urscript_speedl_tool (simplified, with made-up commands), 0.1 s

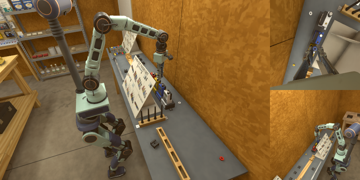R 135 558 874, 0 100 1, -59 0 -81, 17. Base. Camera 1590, -5 61 79, 100 9 0

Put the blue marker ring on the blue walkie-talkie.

speedl(in_tool([0.034, 0.039, 0.022, 0.00, 0.00, 0.00]), a=5)
rq_move(255)
set_base([0.000, 0.000, 0.00])
